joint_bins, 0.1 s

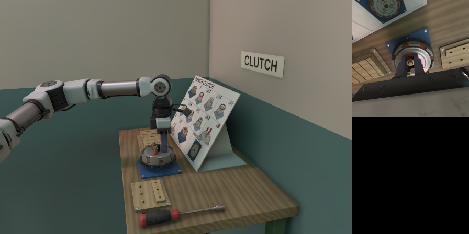R joints -51 102 87 90 78 93 -11, 785 47 74, 0 0 -100, -47 -88 0, 17. Torso joints 570. Base. Camera 345 -682 464, 53 79 -31, 82 -57 -2

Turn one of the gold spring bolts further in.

128 126 125 128 130 131 161 0 127 128 128 128
